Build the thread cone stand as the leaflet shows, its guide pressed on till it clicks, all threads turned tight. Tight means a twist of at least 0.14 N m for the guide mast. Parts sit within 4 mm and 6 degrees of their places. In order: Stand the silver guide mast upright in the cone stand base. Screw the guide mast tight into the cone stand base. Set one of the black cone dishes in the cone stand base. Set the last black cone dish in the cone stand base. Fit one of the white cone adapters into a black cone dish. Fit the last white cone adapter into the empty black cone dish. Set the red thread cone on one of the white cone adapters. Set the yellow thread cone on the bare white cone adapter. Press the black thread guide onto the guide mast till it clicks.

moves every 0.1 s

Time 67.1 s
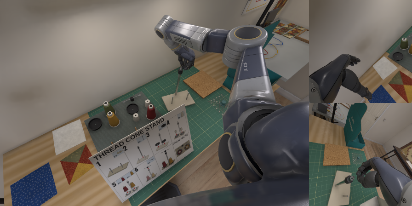C555 R537614395501600500600499496000t515546623i523557624m506554625r490542557l478541552e560551338 L371589291500600500539500408096t515512623i521394624m504394625r487393622l472396602e379585204 E477554

Ri500499502m500496501
R501499499500499500500i500496500
R501497499500496500500i500495500m500498499
R501495499500492500500t500489500i500505500m500509499
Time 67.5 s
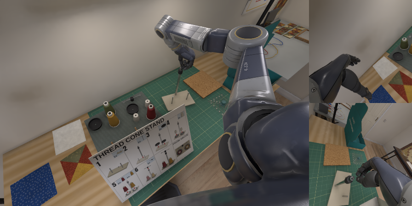C555 R537613395501600500600499499000t515542624i523555625m506552626r490540566l479539560e561551338 L371589291500600500539500408096t515512623i521394624m504394625r487393622l472396602e379585204 E477554

R501493498500488500500t500481500i500515500m500520500
R500493499500483501500t500479500i500518500m500520500
R500494500500480501500
R500495502500477500500m500505499e514491494
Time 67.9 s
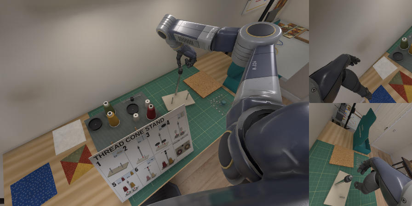C555 R537611395500600500597500523034t515523624i523571626m506572626r490540566l479539560e567548336 L371589291500600500539500408096t515512623i521394624m504394625r487393622l472396602e379585204 E477554

R499497503500475500500e515491493
R499498502500474500500
R499498502500473500500
R499499503500473501500e518494490
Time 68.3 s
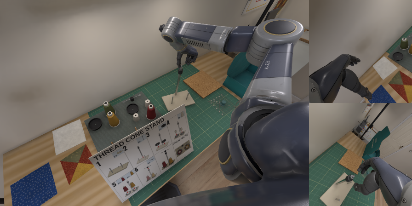C555 R536610397501600500581500559038t515520624i523573626m506573625r490540566l479539560e575545332 L371590291500600500539500408096t515512623i521394624m504394625r487393622l472396602e379585204 E477554

R499499503500474501500
R499498502500474500500
R499498501501473500500
R500499500501473501500
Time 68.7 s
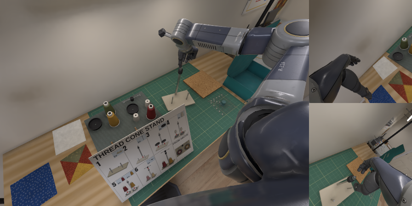C555 R535609398501600500551500586038t515520624i523573626m506573625r490540566l479539560e583544327 L371589291500600500539500408096t515512623i521394624m504394625r487393622l472396602e379585204 E477554

R501500499500474501500e519500486
R501499499500474500500
R501499499500473500500
R501500499500473500500
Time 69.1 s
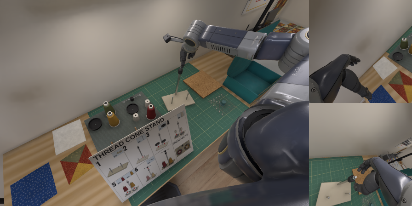C555 R535610398500600500512500599038t515520624i523573626m506573625r490540566l479539560e591545321 L371589291500600500539500408096t515512623i521394624m504394625r487393622l472396602e379585204 E477554

R501499499500474501500e513507489
R501500499500474501500
R501500499501473500500
R500500499501473500500
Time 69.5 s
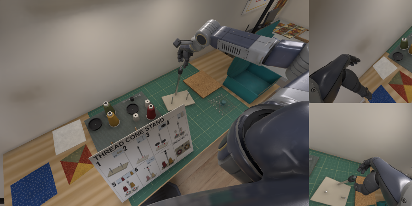C555 R535610398500600500472500596038t515520624i523573626m506573625r490540566l479539560e597549316 L370590291500600500539500408096t515512623i521394624m504394625r487393622l472396602e379585204 E477554

R501500499500473500500
R501500499500473500500e501518501
R501500499500473500500
R500500499500473500500
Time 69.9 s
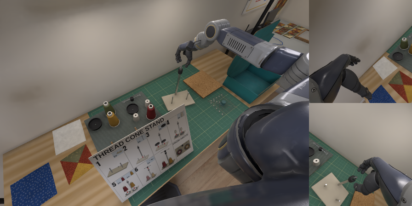C555 R535610398500600500436500577038t515520624i523573626m506573625r490540566l479539560e598557316 L370589291500600500539500408096t515512623i521394624m504394625r487393622l472396602e379585204 E477554

R500500499500475500500
R500500498500480500500
R500500498500486500500e494503505
R500500499501492500500
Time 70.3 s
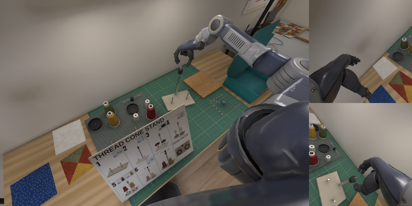C555 R535610398499600500416500554038t515520624i523573626m506573625r490540566l479539560e595562318 L370589291500600500539500408096t515512623i521394624m504394625r487393622l472396602e379585204 E477554

R501499499
R501499498500499500500
hold
hold
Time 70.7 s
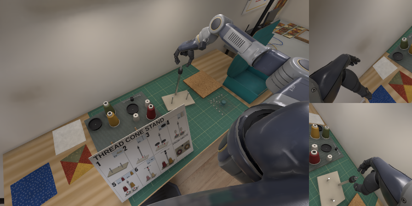C555 R535610398500600500414500551038t515520624i523573626m506573625r490540566l479539560e594563318 L371589291500600500539500408096t515512623i521394624m504394625r487393622l472396602e379585204 E477554

R500504500t500503500i500497500m500497500
R500510500500501499500t500505499i500497499m500498499l500500499
R499517500t500503500i500498500m500498500l501500500
R499521500t500504500i500498500m500499500l500500499
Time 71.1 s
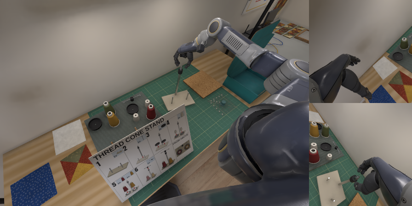C555 R535615399500600500415500552031t515524624i523570625m506571625r490540566l479539559e594565319 L371589291500600500539500408096t515512623i521394624m504394625r487393622l472396602e379585204 E477554

R500521500t500499501i500500501l500500501
R500518499t500503500i500498500m500498500l500500499
R500513499i500496500m500497500l500500501
R500508499t500505500i500493500m500496501e498501502
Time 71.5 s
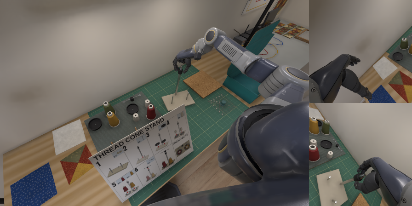C555 R535623399500600500415500552028t515526624i523568626m506569625r490540566l479539559e593570319 L370589291500600500539500408096t515512623i521394624m504394625r487393622l472396602e379585204 E477554

R500503499t500505500i500494500m500496500
Ri500494500m500495500
R501500498t500499500i500499500m500494500
Rt500499500i500499499m500498500
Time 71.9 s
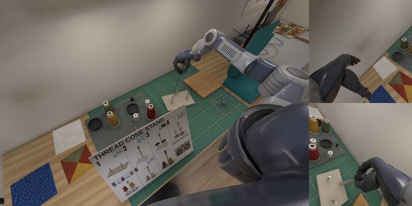C555 R535624399500600500415500552021t515528625i524564626m506564626r490540566l478539560e593569319 L371589291500600500539500408096t515512623i521394624m504394625r487393622l472396602e379585204 E477554

Rt500505499i500496499m500499499l500500499
Rt501510498i499493498m500497498r500500498l501500497
Rt501511497m500496498r500500497
R501499499t500508498
R501499499500503500500r500500497l501500497
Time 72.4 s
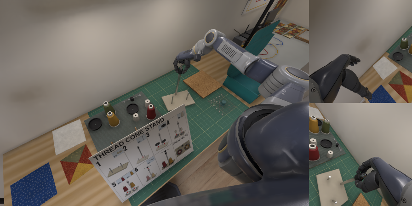C555 R535624399500600500415500552019t515530624i524563626m506565625r490540563l479539557e593569319 L371589291500600500539500408096t515512623i521394624m504394625r487393622l472396602e379585204 E477554

R501499499500512500500r500500497
R501499499500521500500
R501499499500528500500t501508498r500500497l500500498
R501499499500532500500t502508498l500500498e505476499
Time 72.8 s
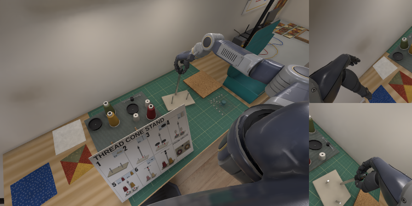C555 R535624399500600499433501574019t514530624i524563626m506565625r490540560l479539555e596566316 L371589291500600500539500408096t515512623i521394624m504394625r487393622l472396602e379585204 E477554

R502499499500533500500t502509497i499493498m500495498r500501497l500500498e502477501
R502499499500534500500t502511497l500501498
R501499498500535500500t501510497i499492498r500501498
R501499498500537500500r500501498
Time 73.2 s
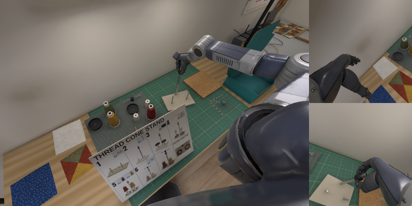C555 R535624399500600499477501597018t515530624i524563626m507565625r490541558l479540552e596557318 L371590291500600500539500408096t515512623i521394624m504394625r487393622l472396602e379585204 E477554

R501499499500541500500m499494498l500501499
R502499499500546500500
R501499499500549500500r499502499l500501499e464501528
R501499499500551499500
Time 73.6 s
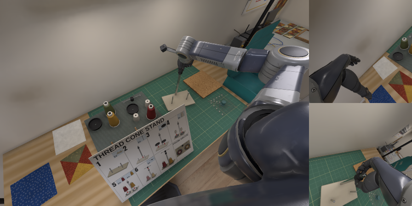C555 R535624399499600500543501590018t515530624i525562626m506564625r490542556l478541551e585557327 L371589291500600500539500408096t515512623i521394624m504394625r487393622l472396602e379585204 E477554

R502499498500551499500e457505525
R502499498500550500500m500497499l500501500
R502499498499550500500e453508519
R502499498499549500500
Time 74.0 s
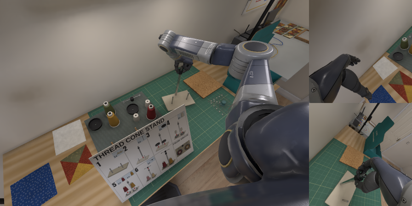C555 R535624399499600500594501535018t515529624i525562626m506563625r490543556l478542551e566560336 L371589290500600500539500408096t515512623i521394624m504394625r487393622l472396602e379585204 E477554

R501499497500540499500
R501499497500528499500t501509498i498495498m500498499
R502499497500514500500t500503500i499498500m500499500
R502499497500502500500t500499500i500501500m500501500
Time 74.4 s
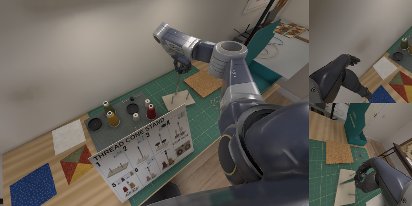C555 R535623399500600500600500491019t515529624i524562626m506564625r490543556l478542551e554562338 L371589290500600500539500408096t515512623i521394624m504394625r487393622l472396602e379584203 E477554

R502499497499489500500t500498500i500502500m500502500e508496498
R501499498499477500500t500497500i500503500m500504500
R501499499500464501500t500496500i500504500m500505500
R501500500500454501500t500496499i500508499m500504500r500498504l501498503e541490488
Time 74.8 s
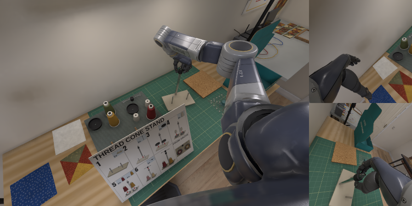C555 R535623399500600499597500523026t515525625i525566626m506567625r490543556l478542551e563561337 L371589290500600500539500408096t515512623i521394624m504394625r487393622l472396602e379585204 E477554

R501500500500450500500t500498500i499506499m500503500r500499503l501497504
R501500499500450500500i499503499r500498507l500498504e542492481
R501500498500450501500i499500500r500500504l500499502
R500499499500450501500r500499503l500500502e541496474
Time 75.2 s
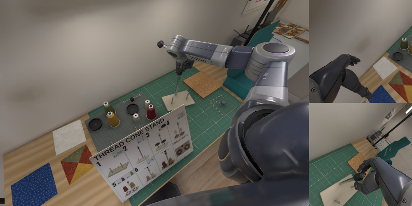C555 R535625399501600499555501584032t515523624i524571625m506570625r490541562l478539555e582558329 L371590291500600500539500408096t515512623i521394624m504394625r487393622l472396602e379585204 E477554

R500499499500450501500r500500502
R501499499500452501500r500500502l501500502e529497477
R501499499501458501500r500500502e520494483
R501499500501463501500r500500502l501500502
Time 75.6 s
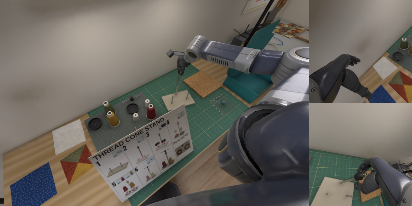C555 R535624398501600499487501599032t515523625i523571625m506570625r490541564l479539557e594555319 L370589291500600500539500408096t515512623i521394624m504394625r487393622l472396602e379585204 E477554

R501499500500466501500t500504500i500497500m501497500r500499502l500500503
R501499500500467501500t500506500i500496500m501496500l500500502
R500499500501467501500i500496500m500496500
R501499499501467501500t500505500i500496500m500495500
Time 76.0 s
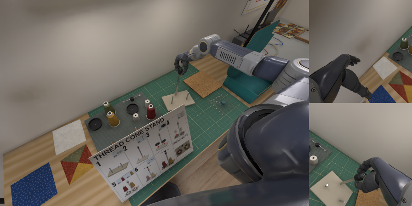C555 R535624399501600500440501580024t515528625i523567625m507567625r490540566l478539559e596563316 L370590291500600500539500408096t515512623i521394624m504394625r487393622l472396602e379585204 E477554

R501499499500469500500t500504500i500496500m500495500e491518506
R500500499500473500500t500505500i500495500m500501500
R499500498500484500500t500502499i500499499m500499499
R500500498500496500500t500507498i500498499m500498499r500500498l501500499
